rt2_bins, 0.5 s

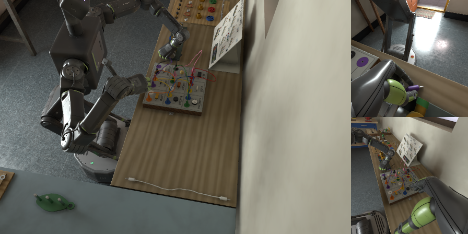R 323 -280 377, -31 39 -87, 77 64 1, 96, tips 15 -12 123, 21 106 124, 4 106 125, -13 107 122, -28 104 102. L 391 339 19, -15 51 -85, 77 60 22, 5, tips 16 -31 125, 16 -58 126, 6 -44 74, -10 -40 66, -22 -39 59. Base. Camera 531 -1047 1247, -2 59 -81, 100 7 2

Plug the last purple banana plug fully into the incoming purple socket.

0 128 128 128 128 128 128 0 128 128 128 128 128 128 128 128 128 128 128 128 128 128 128 128 128 129 128 128 128 255 129 118 125 129 137 125 128 128 126 128 128 126 129 128 125 128 128 128
